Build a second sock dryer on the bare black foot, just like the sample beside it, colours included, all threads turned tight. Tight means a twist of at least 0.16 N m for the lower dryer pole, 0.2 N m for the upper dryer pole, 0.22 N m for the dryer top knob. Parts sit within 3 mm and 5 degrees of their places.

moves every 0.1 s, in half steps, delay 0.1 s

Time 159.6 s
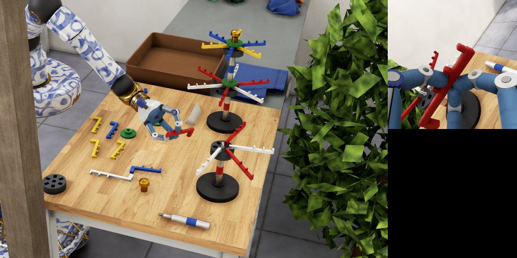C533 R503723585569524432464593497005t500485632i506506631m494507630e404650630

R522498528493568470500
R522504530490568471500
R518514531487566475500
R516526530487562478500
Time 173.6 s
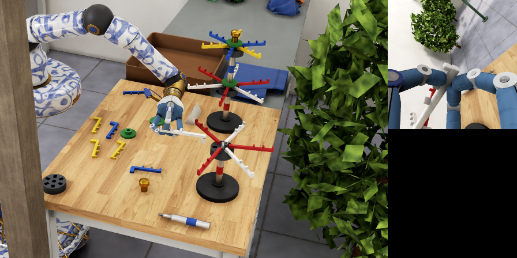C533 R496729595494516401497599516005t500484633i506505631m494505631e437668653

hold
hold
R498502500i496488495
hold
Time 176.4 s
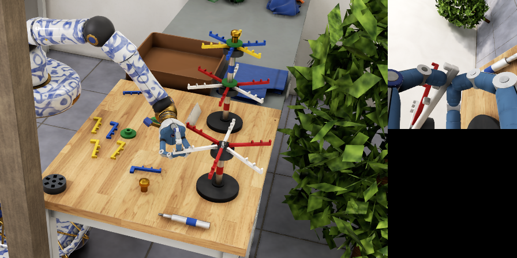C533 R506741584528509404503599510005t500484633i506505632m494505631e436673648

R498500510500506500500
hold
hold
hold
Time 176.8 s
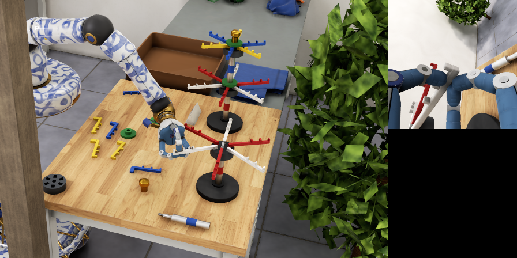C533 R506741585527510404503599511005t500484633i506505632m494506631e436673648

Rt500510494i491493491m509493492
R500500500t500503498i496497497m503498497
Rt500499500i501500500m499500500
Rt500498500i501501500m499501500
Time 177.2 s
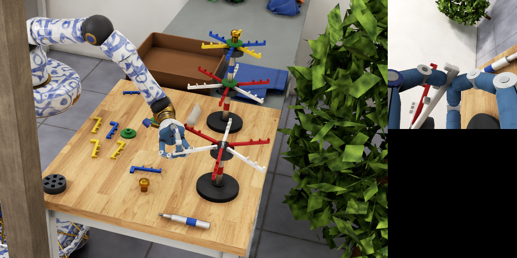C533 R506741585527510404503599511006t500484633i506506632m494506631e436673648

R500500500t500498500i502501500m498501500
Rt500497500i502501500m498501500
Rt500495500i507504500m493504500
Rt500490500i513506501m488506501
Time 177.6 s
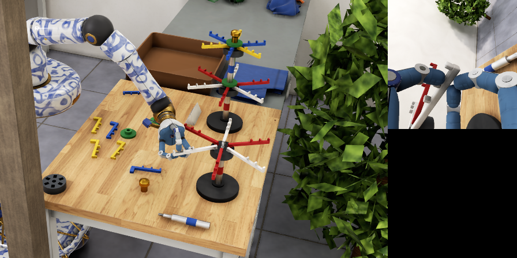C533 R506741585527510404503599511011t500481633i508507632m491507631e436673648

Rt500487501i517508501m484508501
Rt500490501m487506501
Rt500497499i509504500m491504501
hold
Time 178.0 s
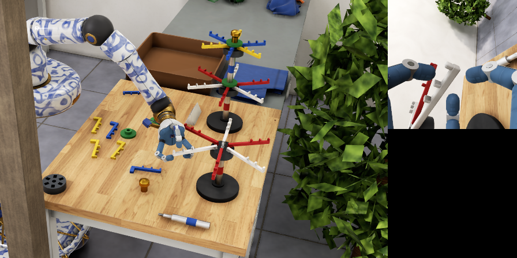C533 R506741585527510404503599511042t500468634i524514633m476514632e436673648

hold
R500500500
R500502500
hold
hold
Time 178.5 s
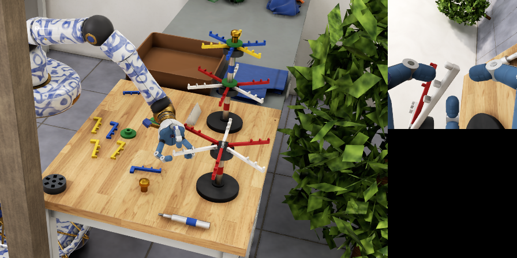C533 R506741585527510404503599511045t500469632i527515633m474515633e436673648

hold
R495498513t500498501i502501501m498501501
R487496528
R469494544t500498501
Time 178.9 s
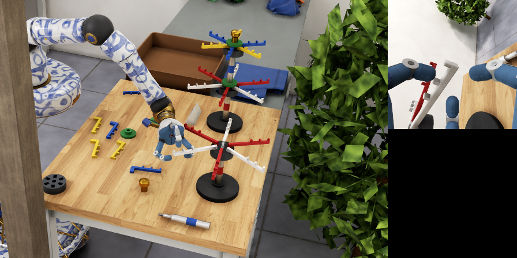C533 R505741587527510404503599511047t500469633i527516633m473516633e436673648

R450496556t500499501
R435502561500502508500
R427510559502502517500
R413522556505502524500
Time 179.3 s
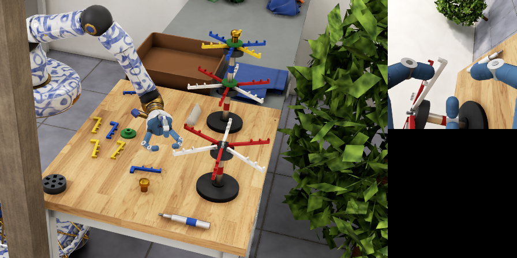C533 R493742599527511404499599512049t500467634i528516634m472516634e435666651

R399532555506504528500e489478502
R397534562507502530500
R411532574508500528500
R441528593509496523500
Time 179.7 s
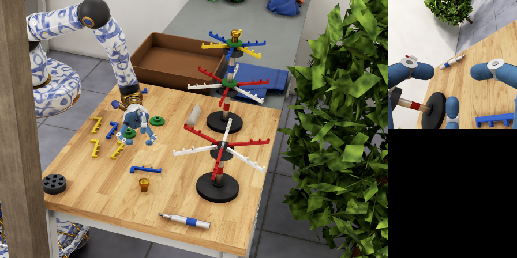C533 R473749612524521405479596516049t500467634i528516634m472516634e433661652

R474522611511492515500
R505518618511490505500
R528516619513490499500
R540514620513490495500e524516547
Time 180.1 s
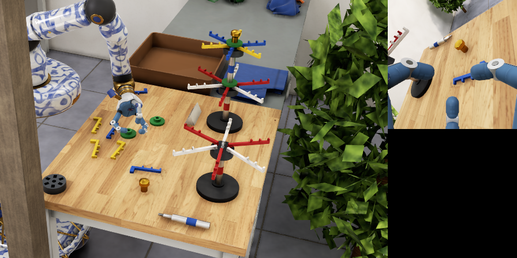C533 R469754636528531409470593522049t500467634i528516634m472516634e436660661

R544510619514488491500e522518546
R540510618516488491500e519518550
R536508619516490491500e517516551
R531510622516490491500e516518553
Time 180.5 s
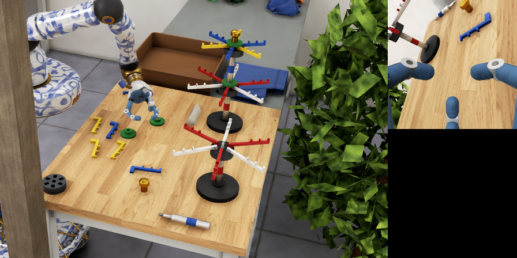C533 R478757663537539416473592530049t500467634i528516634m472516634e441664672

R526512617518490492500e514522553
R517518594516494493500
R511522566511496496500
R504516534506496499500
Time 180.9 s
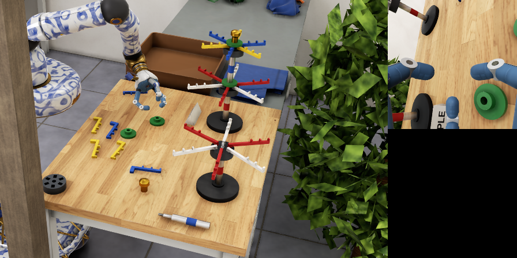C533 R483760686544546422476589539049t500467634i528516634m472516634e444669683

R502504511
hold
hold
hold
hold
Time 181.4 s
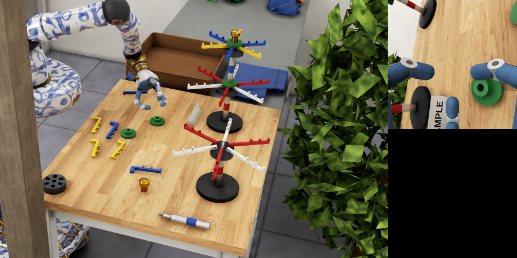C533 R484761689545547424476588540049t500467634i528516634m472516634e445670685

Rt500512501i495497503m505497503
Rt500506506
Rt500513500
Rt500517494i495497502m505497502
Rt500517494i495497502m505497502
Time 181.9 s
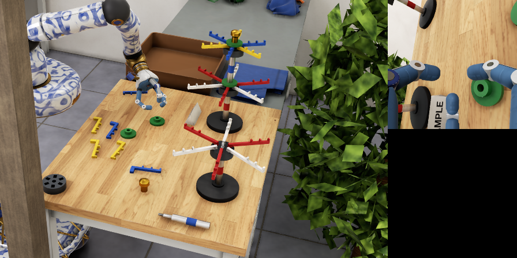C533 R484761689545547424476588540037t500475638i524514636m476514636e445670685

Rt500516492i495497502m505497502
Rt500515491i495497502m505497502
Rt500515490i497499502m502499502
Rt500514490i500500503m500500503
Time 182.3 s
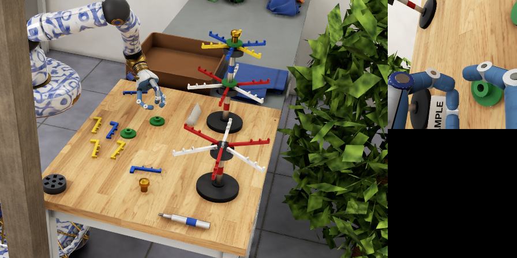C533 R484761689545547424476588540015t500497628i519511639m481511639e445670685

Rt500513488i502501503m498501503
Rt500512487i503501503m498501503
Rt500511488i503502503m497502503
Rt500510490i503502503m497502503
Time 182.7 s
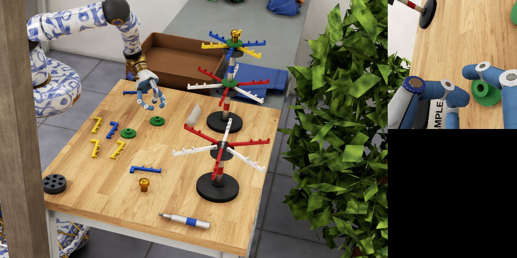C533 R484761689545547424476588540024t500514614i520511642m480512642e445670685

R500506502t500509491i503502503m497502503
R500510502t500508493m497502502
R501514504t500505497
R501514504t500503500
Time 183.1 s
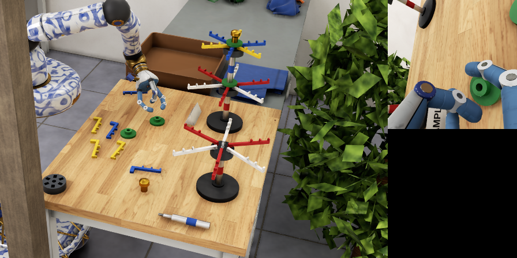C533 R484763689545547424476588540037t500526602i524514646m476514646e445671685

R501516504
R503516505
R503516505
R501518504500500498500
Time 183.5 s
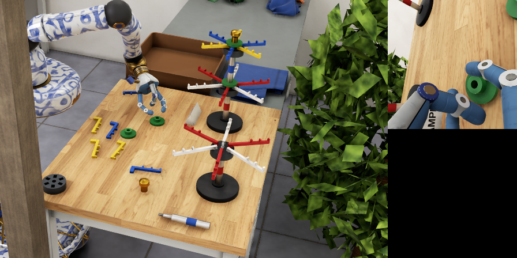C533 R484766690545547424476588540040t500529602i524514646m476514646e446674687

R500524502
R500528500
R500526500
R500518500
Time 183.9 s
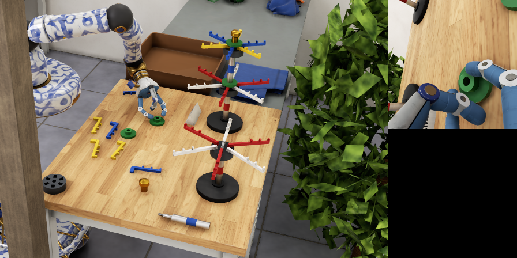C533 R484771691545547424477588540040t500529602i524514646m476514646e448679688

R500508500
R500502500
hold
hold
Ri494496500m506497501
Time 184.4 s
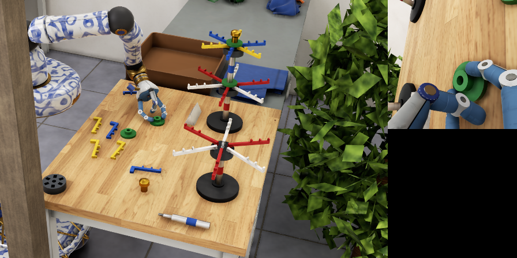C533 R484774691545547424477588541040t500529602i524514646m476514646e448681689

hold
Ri493496500m506497501
Rm506496499
Ri494497500m508495498
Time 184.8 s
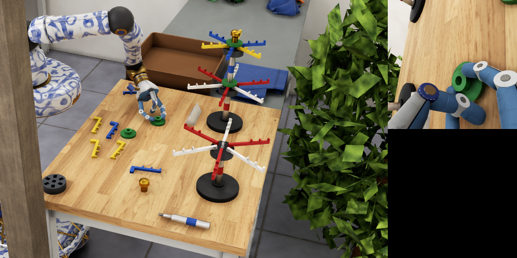C533 R484774691545547424477588541033t500529602i520511647m480512648e448681689

Ri492497499m509494497
Ri491498499m511495497
Ri488498497m512497496
Ri486499494m513499495
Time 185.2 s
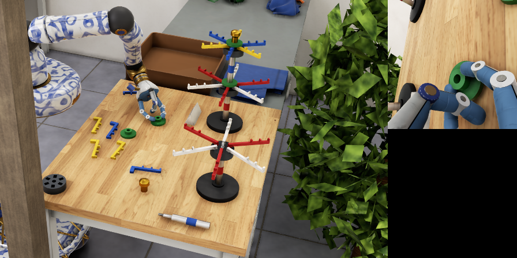C533 R484774691545547424477588541030t500529602i520509649m482508647e448681689

Ri486501495m513501495
hold
hold
R500492500
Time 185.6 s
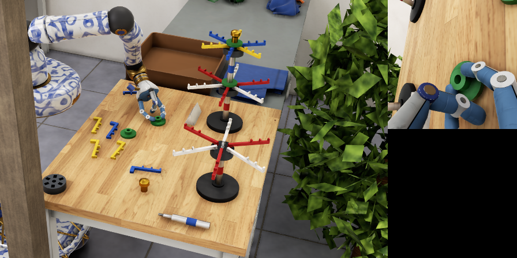C533 R484774691545547424477588541031t500529602i519510648m482509648e448681689

R500480500499498504500
R500466500492492515500
R502458500485484529500
R505458503474470549500e489464495
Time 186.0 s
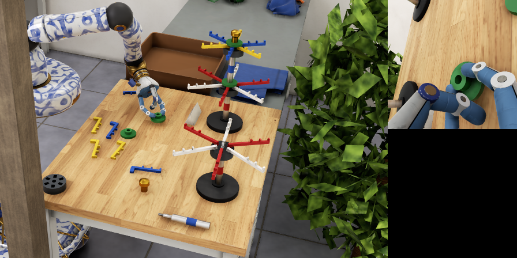C533 R485768691545548424468588536031t500529602i519511648m482510648e447677688

R507464504464458568500
R507474506459450581500
R506484508455446586500
R504494507455444586500
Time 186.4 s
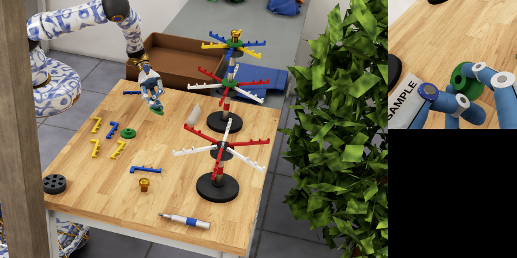C533 R486762692544551426421562496031t500529602i519511648m482510648e444669688

R503500507457442587500
R499504506458440585500e498496501
R497508503458440585500
R495512503458440585500
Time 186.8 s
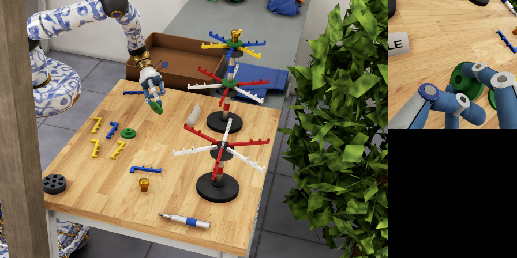C533 R486762694543555428415496447031t500529602i519511648m482510648e443666689

R493514503458438583500
R490520500460436583500
R490524498461436581500
R490530498462438575500e506514501
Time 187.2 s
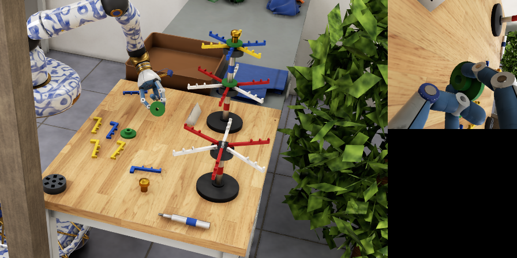C533 R485766694541559430469437429031t500529602i519511648m482510648e443665691

R490534500466444568500e508518500
R493536496476458550500
R495536497485474531500
R496530499492488515500
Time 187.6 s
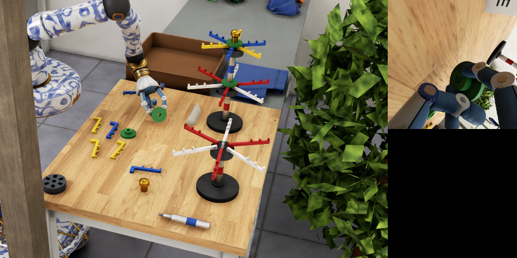C533 R483774694541561432526421444031t500529602i519511648m482510648e444669691

R500522500499496506500
R500512500
hold
Ri497498498m502499499
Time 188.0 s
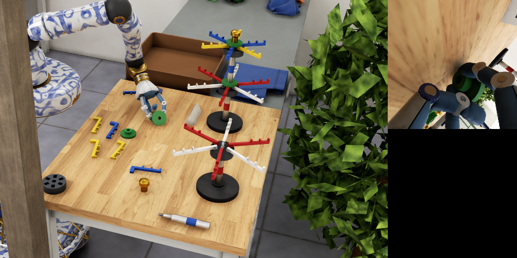C533 R483778694540562432531421447031t500529602i519511648m482511648e445672692

Ri496498497m503498498
Ri503502498m494503499
Ri505505499m495504499
Ri506507500m495505498
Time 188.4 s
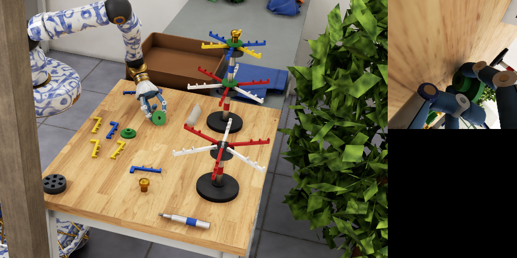C533 R483778694540562432531421447034t500529602i520511647m479511647e445672692

Ri506505501m495505500
Ri502501501m498502501
hold
Ri500499500
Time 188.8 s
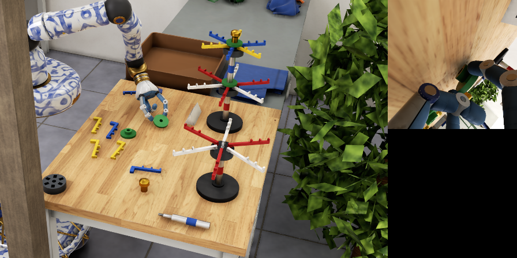C533 R483778694540562432531421447043t500529602i526516648m474516647e445672692

Rm500499500
hold
hold
hold
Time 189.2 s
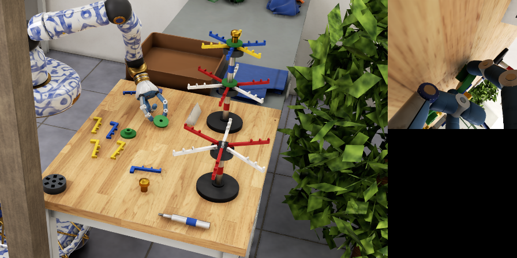C533 R483778694540562432531421447042t500529602i526515647m474515647e445672692

hold
R497498505
R493498511
R491500514
R490500518i500500499
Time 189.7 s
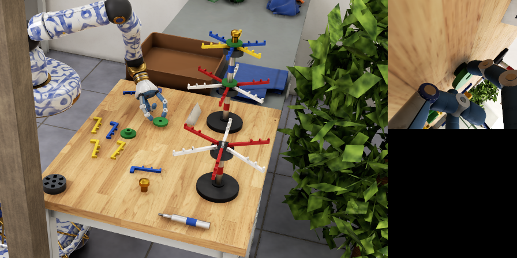C533 R482778695540562432531421447042t500529602i526515647m474515647e445672693

R489496520
R487492522
R486486524
R487480522
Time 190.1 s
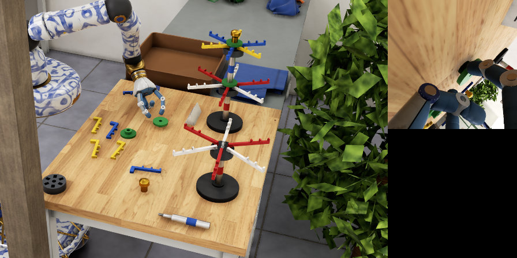C533 R479777699540562432531421447042t500529602i525515647m474515647e445672696

R491486512
R497494503
hold
hold
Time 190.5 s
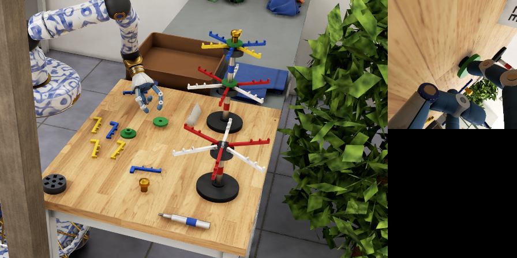C533 R478775702540562432531421447042t500529602i526515647m474515647e444670697

R497470505t500489512i497498491m503498490
R496440507502498499500t500463527i501500486m499501486e483454486
R499436498514490491500t500441531i507504492m493504491e472434461
R504448484528480484500t500449526i513508504m486508504e461420438
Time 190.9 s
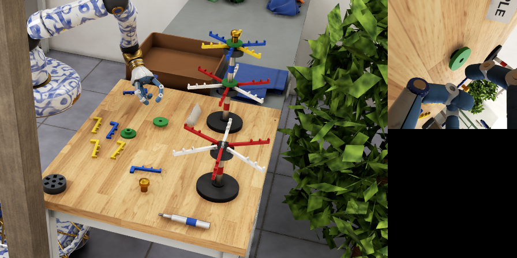C533 R477766703542563435531422445025t500508621i523513637m477514637e442665696

R505462477539470480500t500459519i516509511m485508510e452418417
R508472475543462483500t500477511m489506509e446428403
R508482475542458489500t500487506
R508488475536454496500
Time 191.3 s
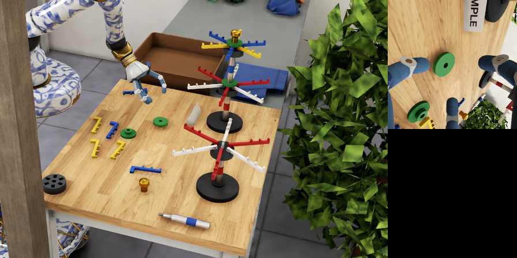C533 R480758700563570467536435433074t500457645i540523646m460523645e433648679

R509490478530452503500
R511492478526450510500
R514494476518450519500t500498500
R517496473509452523500
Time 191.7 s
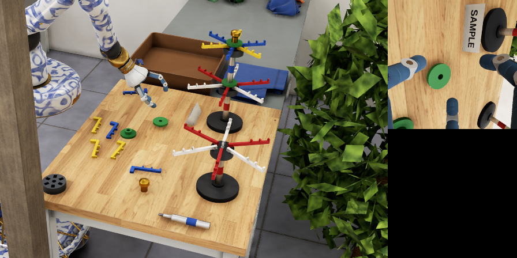C533 R482756695565576505562451439077t500455646i541523646m460523646e419640658

R516498475500456529500
R516500477494462534500
R519500482490468535500
R520502484485474538500
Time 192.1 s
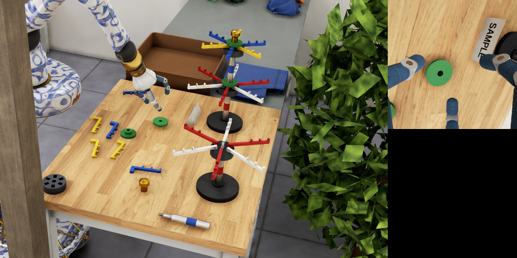C533 R484757691542588521587467463078t500453646i541523646m460523646e413635660

R520506484476478542500e547514624
R518512484469482546500
R514522485470490540500
R511530488475496529500
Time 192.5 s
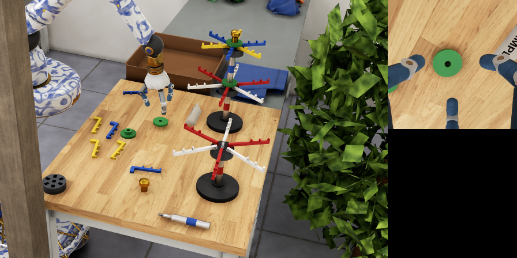C533 R487759687510599509598492482078t500453646i541523646m460523646e422637684

R507522496484498515500
hold
hold
hold
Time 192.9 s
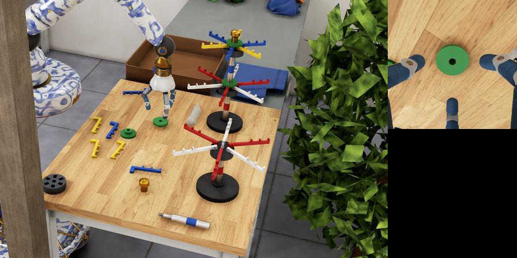C533 R487762686500600500599500483078t500453646i541523646m460523646e429643692

R500524498
R499546498
R500550498
R500542500
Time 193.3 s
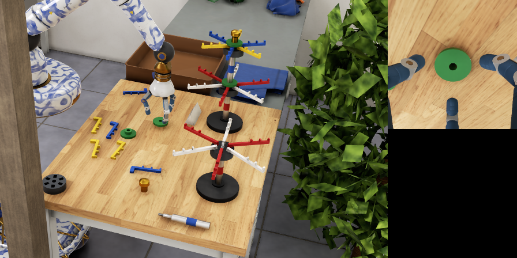C533 R487769685500600500599500483078t500453646i541523646m460523646e431646692

R500532502
R500522500
R500512500
hold
